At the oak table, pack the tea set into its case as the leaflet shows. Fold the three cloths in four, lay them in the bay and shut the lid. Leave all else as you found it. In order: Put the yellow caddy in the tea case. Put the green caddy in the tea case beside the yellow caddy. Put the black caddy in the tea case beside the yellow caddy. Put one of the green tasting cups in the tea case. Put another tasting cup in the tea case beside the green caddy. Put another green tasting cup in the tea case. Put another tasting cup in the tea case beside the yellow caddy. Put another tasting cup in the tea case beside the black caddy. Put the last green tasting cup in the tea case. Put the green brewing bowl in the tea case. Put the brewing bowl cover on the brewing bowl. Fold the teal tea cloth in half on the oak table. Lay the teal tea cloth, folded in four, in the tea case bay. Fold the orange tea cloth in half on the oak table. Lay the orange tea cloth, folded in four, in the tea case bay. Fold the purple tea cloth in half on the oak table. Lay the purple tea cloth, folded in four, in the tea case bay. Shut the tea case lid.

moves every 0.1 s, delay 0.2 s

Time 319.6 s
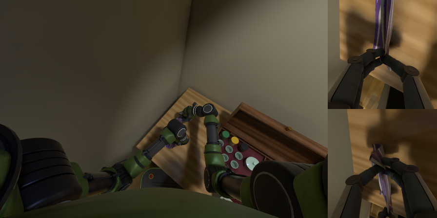C560 R539710351472595511588530463000t500494646i512506647m488506647e561654252 L521710308472595512588530463000t500506646i512496647m488495647e455655251 E503560

R520519491503500505500 L519519489502500505500
R520519491502500504500 L519519489502500504500
R520518491 L519519489501500503500
R518516492501500501500 L517517490
R516514493 L515515491
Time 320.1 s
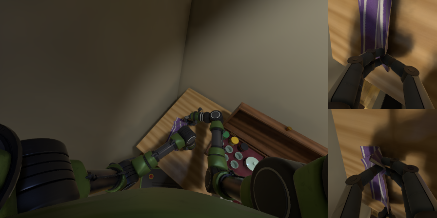C560 R548719347465592515585538464000t500494646i512506647m488506647e562654251 L530719304465592515585538464000t500506646i512496647m488495647e462654255 E503560

R512512495 L511512493500500500500
R509508496 L508509494
R505504497500500500500 L504505495
hold
R501500500
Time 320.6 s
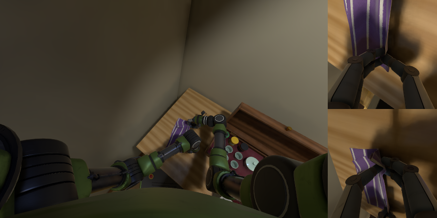C560 R554725344464592515585539464000t500494646i512506647m488506647e563654251 L536725302464592515585539464000t500506646i512496647m488495647e467653257 E503560

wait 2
Rt500526484m500479489 Li500522488
R500498500t500518489i500486492m500485492 Lt500481488i500515491m500514492
Rt500503496i500498497m500498497 Lt500496496i500501497m500501497
Rt500492500i500507500m500507500 Lt500507499i500492499m500492499
Rt500490500i500509500m500509500 Lt500509500i500490500m500491500
Rt500490501i500509501m500509500 Lt500510501i500490500m500490501
